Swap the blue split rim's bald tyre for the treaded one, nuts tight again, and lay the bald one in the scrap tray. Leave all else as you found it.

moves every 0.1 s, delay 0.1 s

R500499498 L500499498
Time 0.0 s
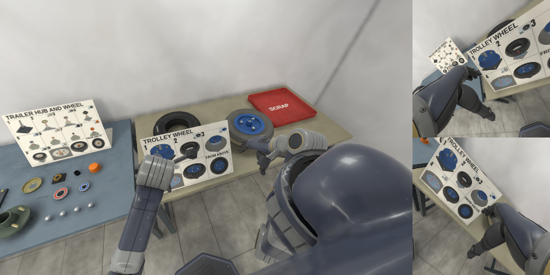C548 R540632334500600500447500585096t515488623i521606624m504606625r487607622l472604602e544639267 L457635320500600500553500415096t515512623i521394624m504394625r487393622l472396602e447633242

L499499499
L498497501501500499500
L497494503501501498500
L495491505502501498500e494497507
L492488508503502497500e489496509
L489484510503503496500e487494511
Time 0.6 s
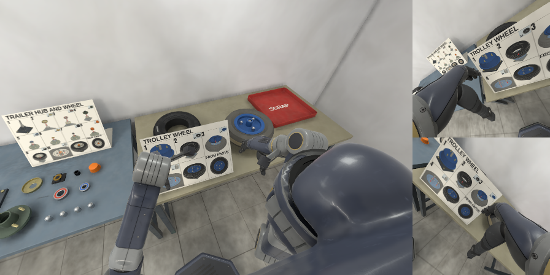C548 R540632334500600500447500585096t515488623i521606624m504606625r487607622l472604602e544639267 L456632322502600501552500415096t515512623i521394624m504394625r487393622l472396602e446632244

L486480511504503496500e485492513
L483477512505503496500e482491513
L479474512505504497500e478490514
L476472511506504497500e473488513
L473470509506505497500e468486511
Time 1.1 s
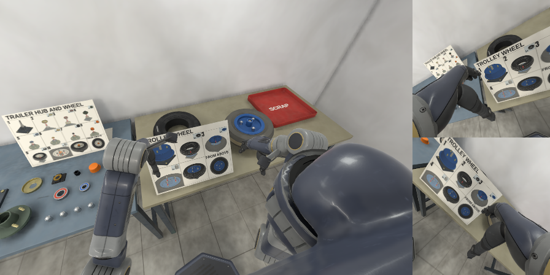C548 R540632334500600500447500585096t515488623i521606624m504606625r487607622l472604602e544639267 L448621329509599509547503412096t515512623i521394624m504394625r487393622l472396602e437628251

L469468506506505499500e464484509
L466467503506505500500e461483505
L464468499506506501500e458481501
L462469494505506502500e456480495
L462471490504506503500e455478490
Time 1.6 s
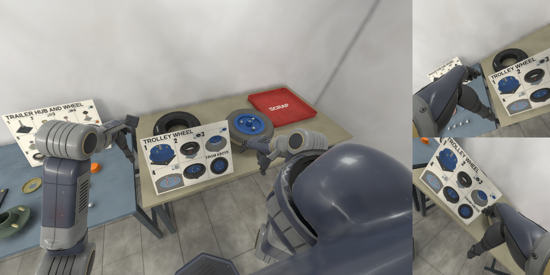C548 R540632334500600500447500585096t515488623i521606624m504606625r487607622l472604602e544639267 L434606333512598517539512409096t515512623i521394624m504394625r487393622l472396602e417619254

L462473485503506504500e455476484
L462477481501505504500e456476479
L463481477500504504500e458475474
L465485474498504505500e461475469
L468488471497504505500e466474466
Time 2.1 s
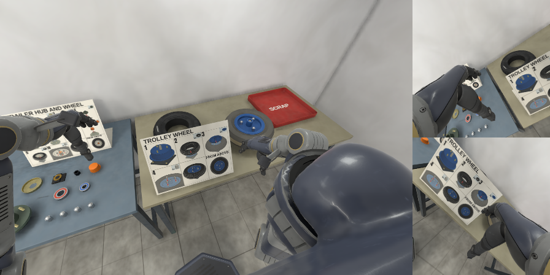C548 R540632334500600500447500585096t515488623i521606624m504606625r487607622l472604602e544639267 L413592326507598521528518406096t515512623i521394624m504394625r487393622l472396602e393606245

L471491470496503504500e470474463
L474494469495502503500e475475462
L476496468494502502500e480477462
L479498469494502501500e484478463
L483499470494501501500e488480466
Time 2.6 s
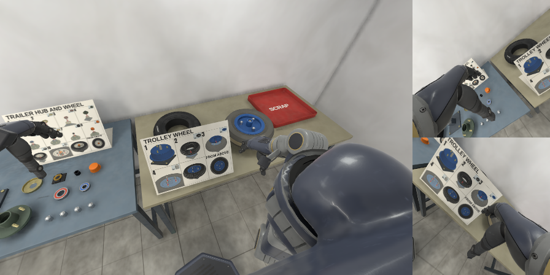C548 R540632334500600500447500585096t515488623i521606624m504606625r487607622l472604602e544639267 L395587309500599513521512403096t515512623i521394624m504394625r487393622l472396602e378593224

L486500473494500500500e491482468
L488500476495500500500e495484474
L491501479496500500500e497487477
L494501483496500499500e498489482
L496500487e499492487
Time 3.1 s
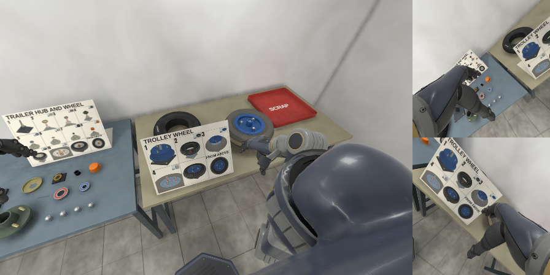C548 R540632334500600500447500585096t515488623i521606624m504606625r487607622l472604602e544639267 L387588295499600503520503402096t515512623i521394624m504394625r487393622l472396602e373584208

L498500492499499500500e500495493
hold
R501500500 L501499499499500500500
hold
hold
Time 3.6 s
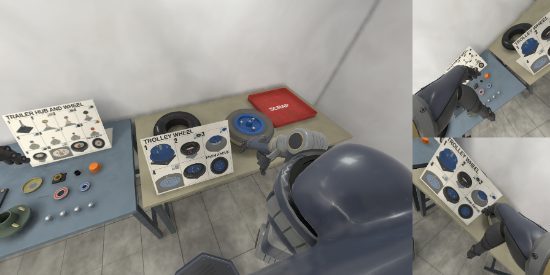C548 R540632334500600500447500585096t515488623i521606624m504606625r487607622l472604602e544639268 L385588291500600500520500402096t515512623i521394624m504394625r487393622l472396602e373581204

hold
hold
hold
L501499498
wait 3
R500500499
R497500501499500500500
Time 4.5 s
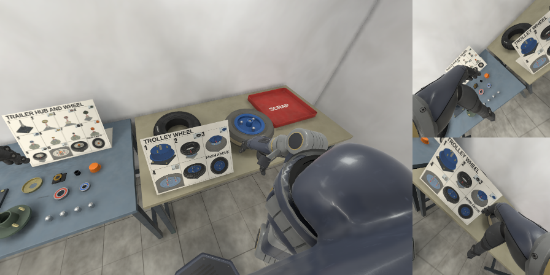C548 R540632334500600500447500585096t515488623i521606624m504606625r487607622l472604602e544639267 L385588291500600500520500402096t515512623i521394624m504394625r487393622l472396602e373581204

R493499504498499501500
R489499507497499501500
R484499509495499501500
R479499511494499500500
R473498512493500500500
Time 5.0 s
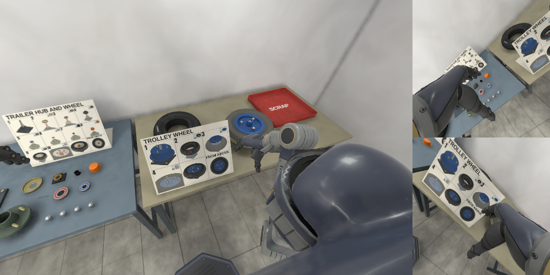C548 R535632337499600495446504584096t515488623i521606624m504606625r487607622l472604602e549638272 L385588291500600500520500402096t515512623i521394624m504394625r487393622l472396602e373581204

R468498512493500500500e521490530
R463497512493501498500e520487535
R459497511494502497500e516483541
R455496510495503496500e509480546
R452496508496505496500e502477550
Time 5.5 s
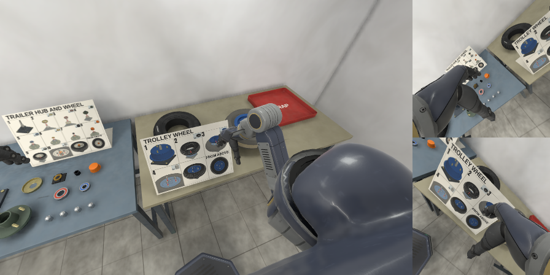C548 R516631344503598481448518583096t515488623i521606624m504606625r487607622l472604602e560632290 L385588291500600500520500402096t515512623i521394624m504394625r487393622l472396602e373581204

R449495506498506496500e495473551
R447493504501507496500e487470550
R447492502503508496500e479467548
R448491499505508497500e473466544
R449489497507509499500e469466538
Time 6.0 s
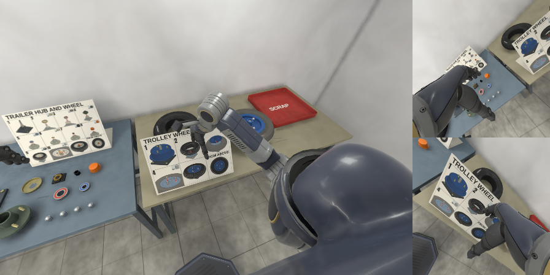C548 R488628347510597478459524588096t515488623i521606624m504606625r487607622l472604602e556616317 L385588290500600500520500402096t515512623i521394624m504394625r487393622l472396602e373581203

R451488495508509501500e466467532
R455487494508508502500e465468526
R459486494508507503500e466470520
R464486493508506504500e469474514 L502499499
R471488493507505505500e474478509
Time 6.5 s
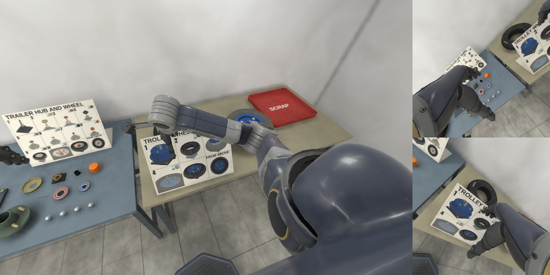C548 R464622346508599489472513595096t515488623i521606624m504606625r487607622l472604602e538598334 L386588290500600500520500402096t515512623i521394624m504394625r487393622l472396602e373581203

R477489494506504504500e479482506
R484492496504503503500e485487504
R492495497502502502500e492493502
R498498498
R501499499500500501500
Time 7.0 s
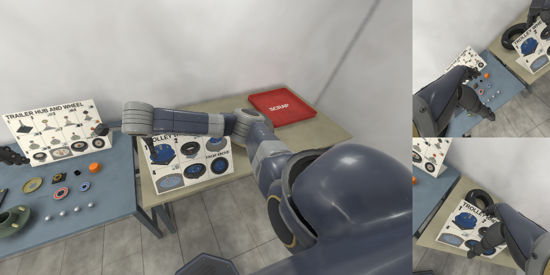C548 R450617343501600500480501598096t515488623i521606624m504606625r487607622l472604602e527589337 L386588290500600500520500402096t515512623i521394624m504394625r487393622l472396602e374581203

hold
hold
hold
hold
R503499499
hold
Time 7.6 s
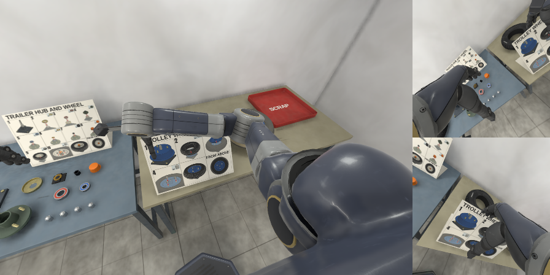C548 R450617343500600500480500598096t515488623i521606624m504606625r487607622l472604602e527590337 L386588290500600500520500402096t515512623i521394624m504394625r487393622l472396602e374581203

hold
hold
B501498499
B503493498
B506485495
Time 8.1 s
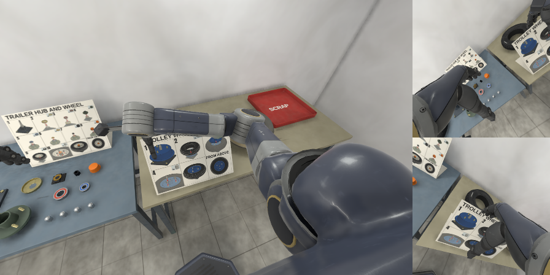C548 R450616343500600500480500598096t515488623i521606624m504606625r487607622l472604602e528590337 L386588290500600500520500402096t515512623i521394624m504394625r487393622l472396602e374581204

B509475492
B512466490
B515459488
B517453485
B519447483
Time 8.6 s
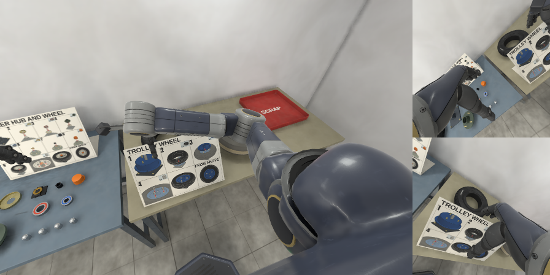C548 R451617344500600500480500598096t515488623i521606624m504606625r487607622l472604602e529590338 L386588291500600500520500402096t515512623i521394624m504394625r487393622l472396602e374581205

B521442482
B522439481
B523437480
B523435480
B523435480
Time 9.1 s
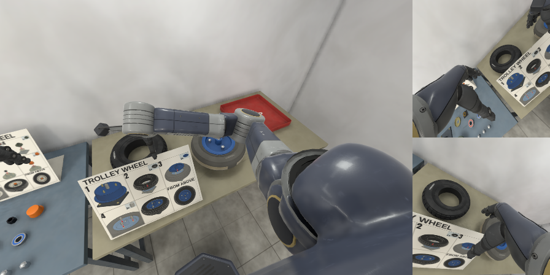C548 R450617343500600500480500598096t515488623i521606624m504606625r487607622l472604602e528590337 L386588291500600500520500402096t515512623i521394624m504394625r487393622l472396602e374581204

B523437480
B522440481
B520444482
B519449484
B517455486
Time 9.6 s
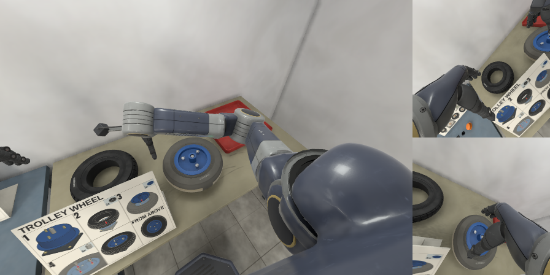C548 R450617343500600499480501598096t515488623i521606624m504606625r487607622l472604602e527590336 L386588290500600499520499402096t515512623i521394624m504394625r487393622l472396602e373581202

B514462488
B511469490
B508478493
B505487496
hold
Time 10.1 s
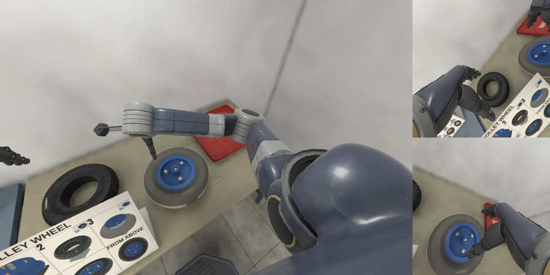C548 R450617342500600499480501598096t515488623i521606624m504606625r487607622l472604602e526590335 L386588290500600499520499402096t515512623i521394624m504394625r487393622l472396602e372581201

hold
hold
hold
hold
hold
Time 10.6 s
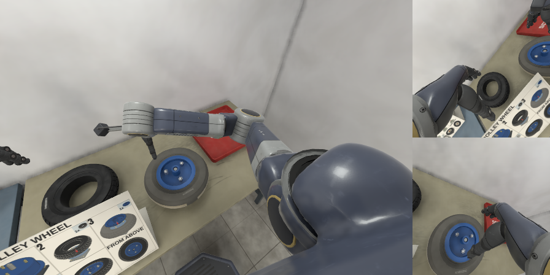C548 R450616343500600500480500598096t515488623i521606624m504606625r487607622l472604602e528590337 L386588290500600500520500402096t515512623i521394624m504394625r487393622l472396602e374581204

hold
hold
hold
hold
R501500499 L501500499
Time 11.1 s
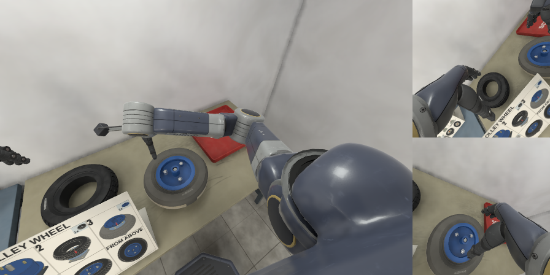C548 R450617343500600500480500598096t515488623i521606624m504606625r487607622l472604602e528590337 L386588290500600500520500402096t515512623i521394624m504394625r487393622l472396602e374581203

R502504500e500504500 L502503500e500504501
R502510500e500510500 L502509500e500510502
R501516500e500517500 L502516500e500517501
R501521499e500521499 L501522500e500521501
R501525499e501523499 L501525499e501524500
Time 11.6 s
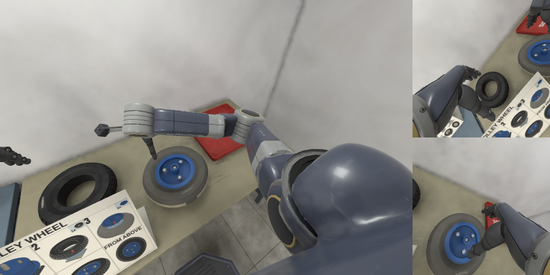C548 R450617343500600500480500598096t515488623i521606624m504606625r487607622l472604602e528589337 L386589290500600500520500402096t515512623i521394624m504394625r487393622l472396602e373581203

R501523499e501521500 L501522499e500522500
R501519499e500520500 L502519499e500520501
R502517499e499519500 L502517499e500518502
R502518500e500519500 L502517499e500519502
R501519500e500520500 L501518500e500519501
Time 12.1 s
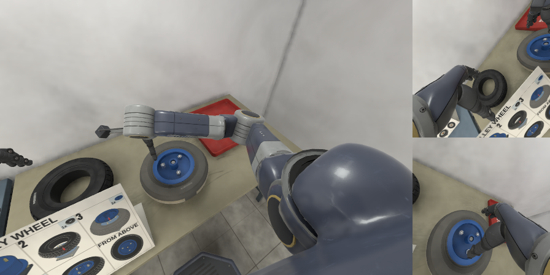C548 R450618343500600500480500598096t515488623i521606624m504606625r487607622l472604602e528590336 L386590290500600500520500402096t515512623i521394624m504394625r487393622l472396602e374582203

R501519499e499519500 L501519500e500519501
R501519499e499519500 L501519499e500519501
R501518500e500519500 L501518499e500519501
R501518500e500519500 L502517499e500518501
R501518499e500519500 L502518500e500518502
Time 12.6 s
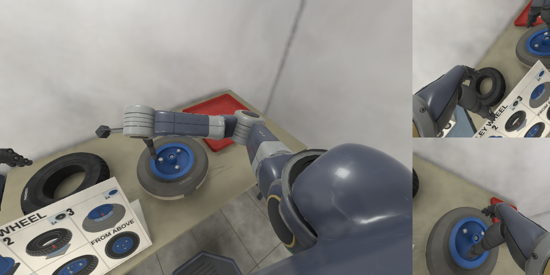C548 R450619343500600500480500598096t515488623i521606624m504606625r487607622l472604602e528591336 L386590290500600500520500402096t515512623i521394624m504394625r487393622l472396602e374583203

R502517499e499518500 L501517500e499518502
R501514499e499517501 L501514499e499516502
R501509500e498512501 L501509499e498511503
hold
hold
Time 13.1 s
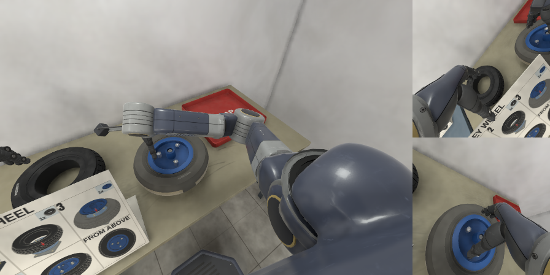C548 R450616343500600500480500598096t515488623i521606624m504606625r487607622l472604602e528589337 L386588290500600500520500402096t515512623i521394624m504394625r487393622l472396602e374581203

hold
hold
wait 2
Ri499500500m500490500r500497501
Ri497500500m500466493r500476499l501488505
Ri495500500m501445471r501442481l505457504
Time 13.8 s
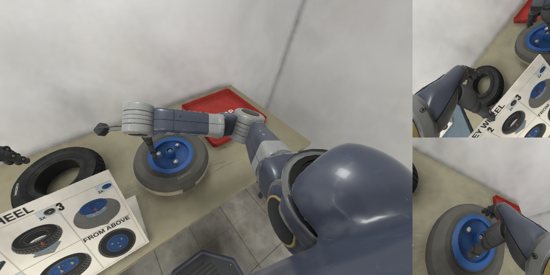C548 R450617343500600500480500598096t515488623i521606624m504605625r487606622l472604602e528590337 L386588290500600500520500402096t515512623i521394624m504394625r487393622l472396602e373581203

Ri495500500m502450457r502439455l507437481
Rm502471460r503460449l506449455
Rm501491479l502476457
Rm501497492r501499487l500498476
Rm500500495l501500494
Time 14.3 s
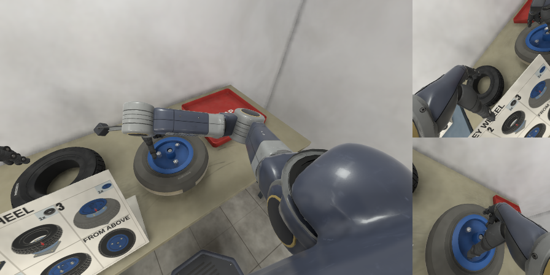C548 R450617343500600500480500598072t515488623i515605624m506545582r490540576l479538576e527590337 L386588290500600500520500402096t515512623i521394624m504394625r487393622l472396602e373581204

Rr500500496l501500496
Rm500500497
R501501500500501500500t500505502i500490502
R500505502500506500500t500512502i500483502
R500510504500510500500t500511501i500484501
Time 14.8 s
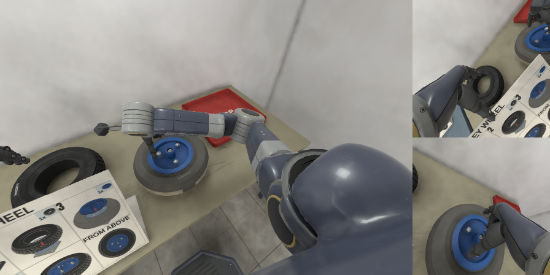C548 R450617343500600500480500598070t515488623i515604624m506544575r490540566l479539560e527590337 L386588290500600500520500402096t515512623i521394624m504394625r487393622l472396602e373581204

R499519505501510500500t500512500i500489500
R500524504501508500500t500509500i500489500
R501517501500505500500t500511500i500488500
R501505500t500512500i500488500
Rt500510500i500489500
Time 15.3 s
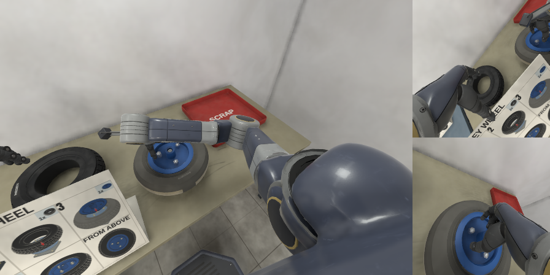C548 R449626345500600500496500600041t515506625i515581626m506543575r490540566l479539560e525594335 L386588290500600500520500402096t515512623i521394624m504394625r487393622l472396602e374581203

Rt500510500i500495500
Rt500509500i500496500
Rt500499500i500497500
Rt501514497i502481495m500500498r500501498l500501498
Rt500503500i500499500m500501500r500501500l500500499
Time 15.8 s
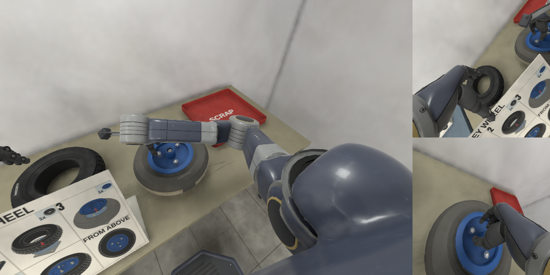C548 R449626345500600500496500600022t515520625i515571626m506543574r490540566l479539560e525594335 L386588290500600500520500402096t515512623i521394624m504394625r487393622l472396602e373581203

Rt501517497i501488497m500500499r500500499l500500499
Rt499498501i498510502m500500501r500500501l500500501
R502501499i499504501
R503509499t499495501
R504517500e507507498
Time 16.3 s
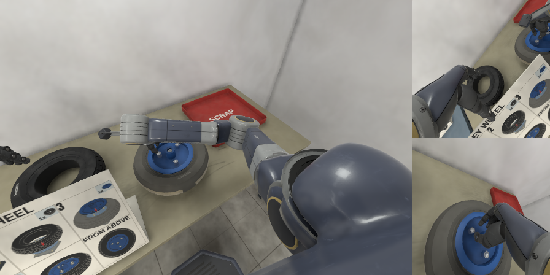C548 R449626345500600500496500600013t515527624i515566625m506543574r490540566l479539559e525594335 L386588290500600500520500402096t515512623i521394624m504394625r487393622l472396602e373581203

R505521500i500501500e508508498
R505519500e508508497
R507512500
R509506498
R507502492
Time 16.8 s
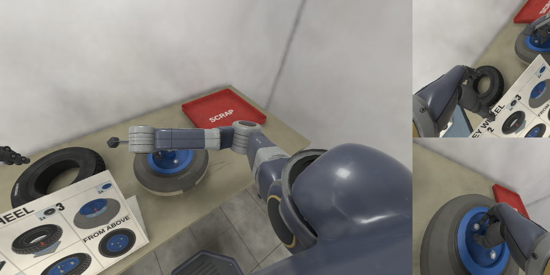C548 R451635346500600500496500600015t515525624i515568625m506543574r490540566l479539560e529599333 L386588290500600500520500402096t515512623i521394624m504394625r487393622l472396602e373581203

R500500487
R485500490
R475499498
R479499512500499501500
R494499521i501493499e501493504
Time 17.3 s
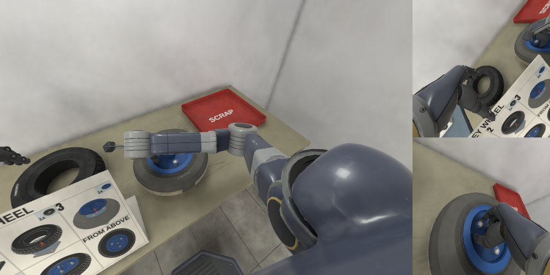C548 R447636343500600500496500600018t515525624i514574626m506543574r490540566l479539560e523599332 L385588290500600500520500402096t515512623i521394624m504394625r487393622l472396602e373582203

R515499517e518497505
R527499504i500501500
R522500487
R507499477t498504500
R487500482t500501500
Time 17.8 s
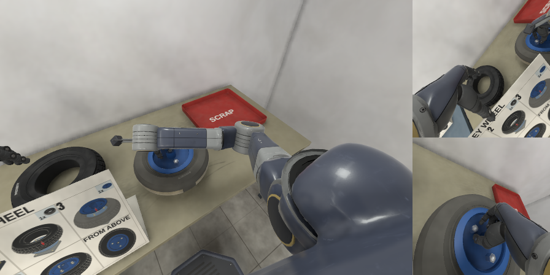C548 R452636346500600500496500600016t515525624i515567625m506543574r490540566l479539560e530599333 L386588290500600500520500402096t515512623i521394624m504394625r487393622l472396602e373581204

R475500495 L500500499
R479500511i501497500e484491502
R494500521i501494500
R515499518i500498500
R527499504
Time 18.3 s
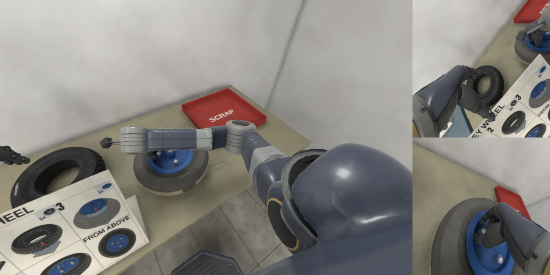C548 R446636347500600500496500600014t515526624i515566625m506543574r490540566l479539560e524597333 L386588291500600500520500402096t515512623i521394624m504394625r487393622l472396602e374581204

R522500487
R507499477t497504500
R487499481t499501500
R475499495e475493500
R479499512e484490502
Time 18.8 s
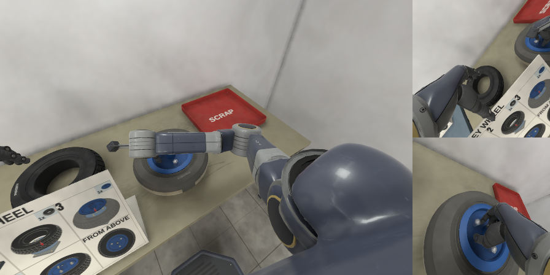C548 R450635342500600500496500600016t515526625i514571626m506543574r490540566l479539560e526600332 L386588290500600500520500402096t515512623i521394624m504394625r487393622l472396602e373581204

R494500521i501493499e500494503
R515499517i500498500e517500503
R527499504e525505501
R522500487i500501500e515506499
R507500477t497504499
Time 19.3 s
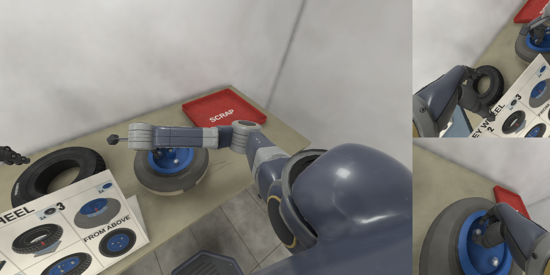C548 R449635349500600500495500600017t518523625i515567625m506543574r490540566l479539560e529598333 L386588290500600500520500402096t515512623i521394624m504394625r487393622l472396602e374581204

R487499482t499501500
R475499495
R479499511
R494500521i501494499
R515499518t501500500i500498500e518498504
